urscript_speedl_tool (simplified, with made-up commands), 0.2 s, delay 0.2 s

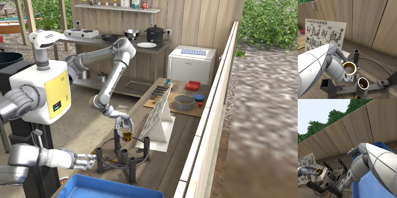R -264 682 825, 39 50 78, 89 0 -45, 104, tips 9 -10 133, 25 112 135, 7 113 135, -11 113 131. L -96 769 1105, 28 86 -43, -82 -2 -57, 29, tips 13 -18 134, 16 -79 136, 7 -49 68, -11 -46 60. Base. Camera 933, 1 45 89, 100 -3 0

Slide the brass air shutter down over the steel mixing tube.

right: speedl(in_tool([0.000, 0.000, 0.000, 0.00, 0.00, 0.00]), a=5)
right: rq_move(0)
right: set_thumb([0.000, 0.000, 0.000])
right: set_index([0.000, 0.000, 0.000])
right: set_middle([0.000, 0.000, 0.000])
right: set_ring([0.000, 0.000, 0.000])
left: speedl(in_tool([0.031, 0.052, 0.082, -0.20, -0.02, 0.34]), a=5)
left: rq_move(219)
left: set_thumb([0.000, 0.000, 0.000])
left: set_index([0.000, 0.000, 0.000])
left: set_middle([0.000, 0.000, 0.000])
left: set_ring([0.000, 0.000, 0.000])
set_base([0.000, 0.000, 0.00])
